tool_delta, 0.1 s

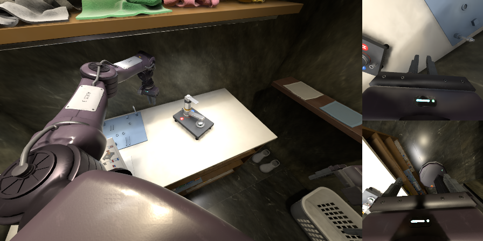R 408 392 42, 0 100 0, 3 0 -100, 110. L -195 547 617, 0 100 -1, -92 1 40, 19. Base. Camera 686, 0 77 64, 100 0 0

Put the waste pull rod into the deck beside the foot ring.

R500500500500500500500 L507511503499500482500 B500500500
